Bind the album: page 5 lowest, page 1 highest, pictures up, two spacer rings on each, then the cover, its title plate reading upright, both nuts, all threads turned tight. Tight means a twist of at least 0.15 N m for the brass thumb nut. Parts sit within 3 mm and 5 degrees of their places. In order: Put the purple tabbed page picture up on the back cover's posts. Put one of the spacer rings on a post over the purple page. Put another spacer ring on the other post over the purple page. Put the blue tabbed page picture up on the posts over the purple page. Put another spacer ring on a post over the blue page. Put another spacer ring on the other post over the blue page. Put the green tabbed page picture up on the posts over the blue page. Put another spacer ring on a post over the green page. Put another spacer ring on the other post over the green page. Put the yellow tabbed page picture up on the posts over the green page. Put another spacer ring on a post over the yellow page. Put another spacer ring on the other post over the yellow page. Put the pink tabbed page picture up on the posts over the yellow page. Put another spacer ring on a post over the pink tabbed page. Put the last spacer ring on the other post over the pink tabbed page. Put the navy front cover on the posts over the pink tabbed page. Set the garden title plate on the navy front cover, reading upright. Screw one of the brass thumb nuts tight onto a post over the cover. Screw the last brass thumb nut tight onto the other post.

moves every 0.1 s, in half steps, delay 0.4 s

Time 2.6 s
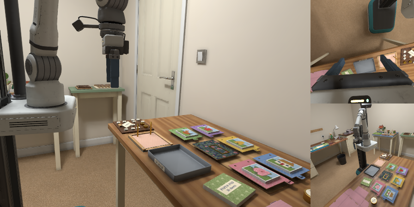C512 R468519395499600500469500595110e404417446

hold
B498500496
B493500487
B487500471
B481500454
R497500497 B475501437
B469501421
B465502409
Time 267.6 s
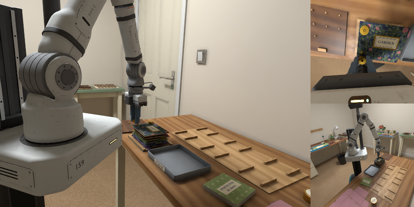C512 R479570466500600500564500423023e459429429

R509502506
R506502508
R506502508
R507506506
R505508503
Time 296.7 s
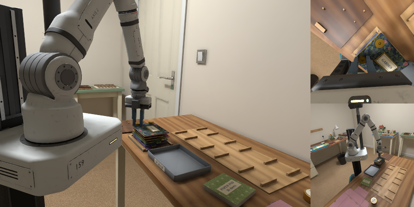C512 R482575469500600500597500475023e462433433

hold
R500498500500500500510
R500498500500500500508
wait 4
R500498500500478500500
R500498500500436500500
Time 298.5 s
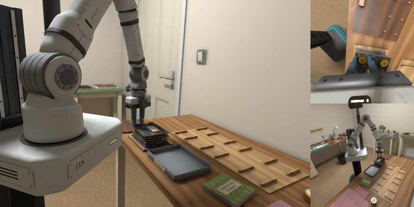C512 R482574469500600500567500574031e462433433

R500500498500396500500
R500498498500396500500
R500498500500396500500
R500500500500396498500
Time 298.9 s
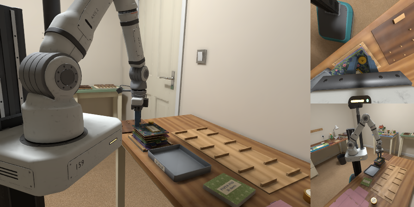C512 R482574469500600500486500599031e462433433

R500500500500396498500
R500500500500396500500
R500500500500398500500
R500500500500398500500
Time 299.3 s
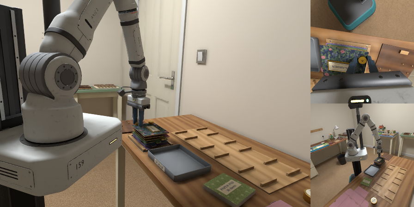C512 R482574469500600500427500568031e462433433

R500500500500396500500
R500500500500418500500
R500500500500460498500
hold
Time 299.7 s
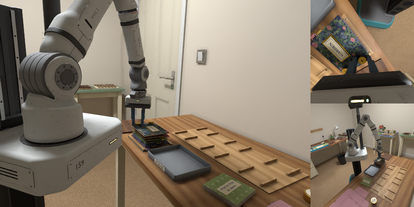C512 R482574469500600500401500489031e462433433

hold
hold
hold
hold
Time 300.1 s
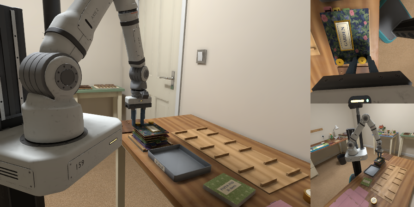C512 R482574469500600500412500453031e462433433

hold
hold
R500500500500500500469
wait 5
R500500500500522500500
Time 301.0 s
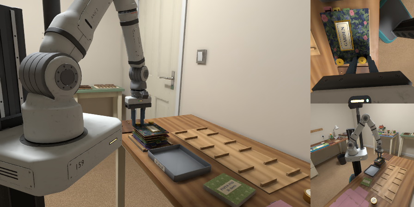C512 R482574469500600500412500453029e462433433

R500500500500564502500
R500500500500594502500
R500500500500602502500
R500500500500604502500
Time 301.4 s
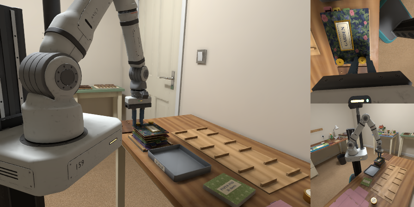C512 R482574469500600500412500453023e462433433

R500500500500604502500
R500500500500604500500
R500500500500604500500
R500500498502604500500
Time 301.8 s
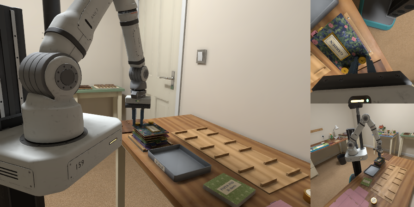C512 R482574469500600500401500511023e462433433

R500500498502604500500
R500500500502604500500
R500500500502604500500
R500500500502604500500
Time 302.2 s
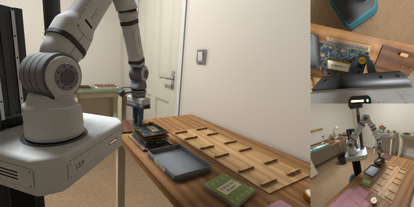C512 R482574469500600499437501578023e462433433

R500500500502606500500
R500500500502606500500
R500500500502606500500
R500500500500590500500
